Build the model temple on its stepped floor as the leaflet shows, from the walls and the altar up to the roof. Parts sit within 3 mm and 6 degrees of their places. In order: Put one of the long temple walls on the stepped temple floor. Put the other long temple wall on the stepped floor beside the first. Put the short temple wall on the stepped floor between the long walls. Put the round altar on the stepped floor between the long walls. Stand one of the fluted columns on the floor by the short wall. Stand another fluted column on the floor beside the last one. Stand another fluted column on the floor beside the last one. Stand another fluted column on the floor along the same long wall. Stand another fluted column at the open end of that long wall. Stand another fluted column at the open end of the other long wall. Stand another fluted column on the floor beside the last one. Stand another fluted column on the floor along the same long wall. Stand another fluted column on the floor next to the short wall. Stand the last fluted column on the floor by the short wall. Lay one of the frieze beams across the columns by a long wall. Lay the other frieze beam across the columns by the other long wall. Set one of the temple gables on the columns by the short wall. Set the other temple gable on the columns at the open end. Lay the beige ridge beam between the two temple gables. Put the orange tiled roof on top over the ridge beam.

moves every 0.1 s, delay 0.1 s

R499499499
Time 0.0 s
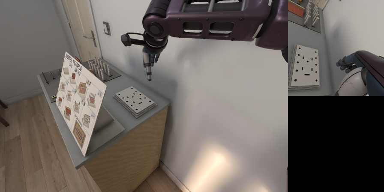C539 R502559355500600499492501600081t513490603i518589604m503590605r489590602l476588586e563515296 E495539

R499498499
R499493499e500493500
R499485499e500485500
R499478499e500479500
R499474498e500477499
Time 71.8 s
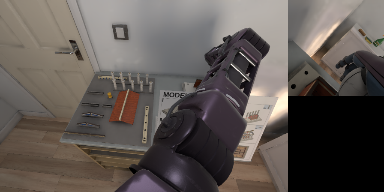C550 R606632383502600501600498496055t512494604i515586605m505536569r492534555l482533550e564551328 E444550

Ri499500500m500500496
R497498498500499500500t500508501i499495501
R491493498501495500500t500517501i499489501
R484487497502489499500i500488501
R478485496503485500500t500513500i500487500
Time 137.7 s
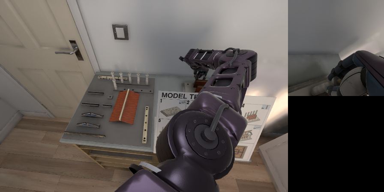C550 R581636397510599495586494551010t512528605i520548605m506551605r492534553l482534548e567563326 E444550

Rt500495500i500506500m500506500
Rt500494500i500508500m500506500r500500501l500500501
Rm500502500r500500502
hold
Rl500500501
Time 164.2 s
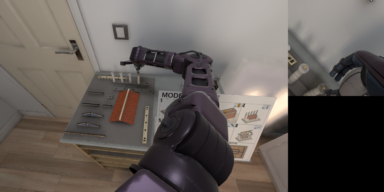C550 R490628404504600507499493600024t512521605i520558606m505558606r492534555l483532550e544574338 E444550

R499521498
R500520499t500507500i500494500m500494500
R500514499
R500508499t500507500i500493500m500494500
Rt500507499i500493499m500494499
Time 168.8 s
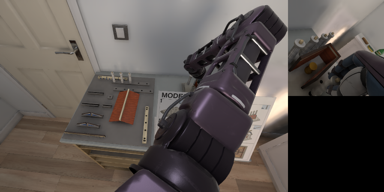C550 R580632373507600497599493514009t512529605i520550606m506550605r491534553l482534547e563539327 E444550

hold
hold
R499501500500500499500
R498502501
R498503500500501499500
R499503500
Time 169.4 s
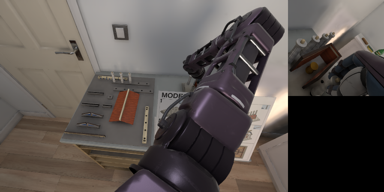C550 R579633373508600497599493514009t512529605i520550606m506550605r491534553l482534547e563540327 E444550

R499503499
R499503499
R499502499
hold
hold
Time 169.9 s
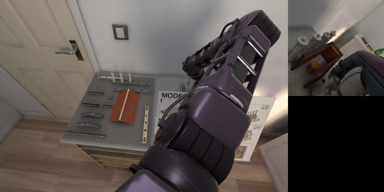C550 R579634373508600497599492513009t512529605i520550606m506550605r491534553l482534547e563541328 E444550

R499501499
R499502499t500502499
R499502500501500499500t500501500i500499500
Rt500499500i500501500m500501500
Rt500497500i500504500m500504500
Rt500495500i500506500m500506500
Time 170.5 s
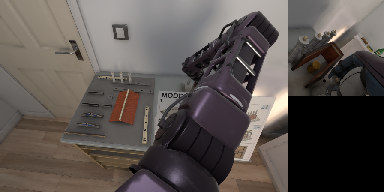C550 R579635373509600497599491513010t512528605i521551606m506550605r491534553l482534547e562542328 E444550

Rt500494500i500506500m500507500r500500501l500500501
Rm500504500r500500502
Rl500499502
Ri499500500l500500501
hold
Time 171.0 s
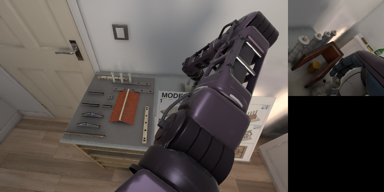C550 R579635373509600497599491513023t512522605i521558606m506557605r491534555l482533549e562542328 E444550

Rr500500501l501500501
hold
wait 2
Re506505496
Re510509494
Re511510493
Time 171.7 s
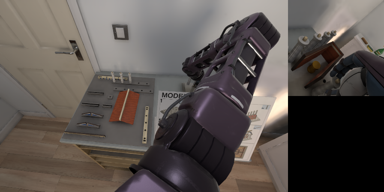C550 R579635373509600497599491513024t512521605i520557606m506557605r491534556l482533550e563542328 E444550

Re510511494
Re509510494
Re508510495
Re507509495
Re508511494
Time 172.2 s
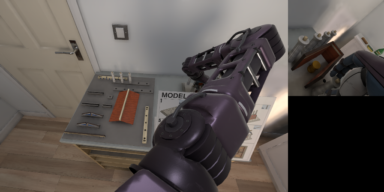C550 R579635373509600497599492513024t512521605i520557606m506557605r491534556l482533550e569547324 E444550

Re508512494
hold
hold
R498499499
hold
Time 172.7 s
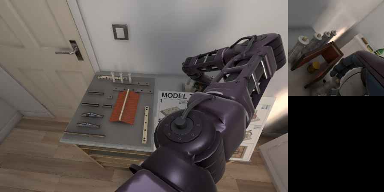C550 R579635373509600497599492513024t512521605i520557606m506557605r491534556l482533550e571551322 E444550

hold
hold
hold
R499495500
R499490500
R499483499e502492497
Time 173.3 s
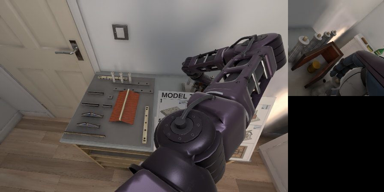C550 R579635373509600497599492513024t512521605i520557606m506557605r491534556l482533550e572551322 E444550

R498479500500499500500i500501500m500501500e501485496
R491479504502496501500t500499500e499484498
R482482509504493503500e496485501
R473487513505489505500e494487503
R467492516506486505500e492489505
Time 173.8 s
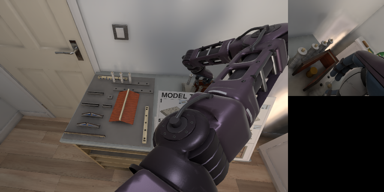C550 R576625376507600500598493518025t512521605i520558606m506558605r491534556l482533550e572544320 E444550

R463496518506484506500
R461499518505484507500
R459500518504483507500
R458500518504483506500
R455501518503482506500
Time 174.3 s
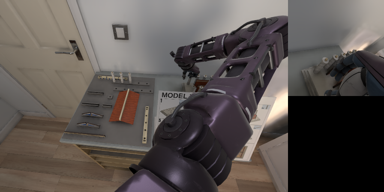C550 R557623385495599510590501544025t512520605i520558606m506558605r491534556l482533550e569542322 E444550

R451503519502482506500
R450504518501482505500
R448503517500482504500
R447503516500482502500
R446503515499482501500
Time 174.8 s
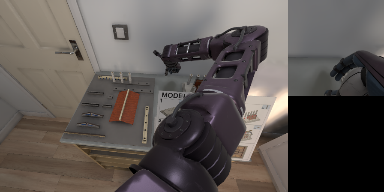C550 R532625395483598508571507570025t512520605i520558606m506558605r491534556l482533550e564550329 E444550

R445502513499482499500
R445501512499482498500
R447501510500482496500
R447500509501482494500
R449499507502483492500e466519512
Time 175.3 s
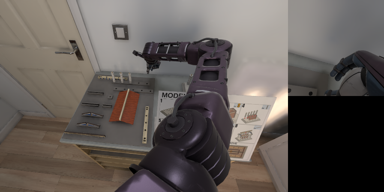C550 R505626402484599500545507589025t512520605i520558606m506558605r491534556l482533550e551562337 E444550

R451499505503484491500e464515511
R455498503504485491500
R462500502505486491500
R470503501505489492500
R479506500504492494500
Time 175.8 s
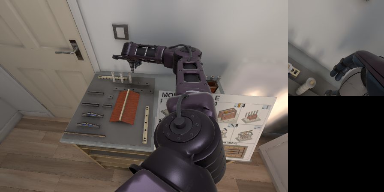C550 R482626405499600502519498598026t512520605i520558606m506558605r491534556l482533550e534570342 E444550

R488505499503495496500
hold
R500499499
hold
hold
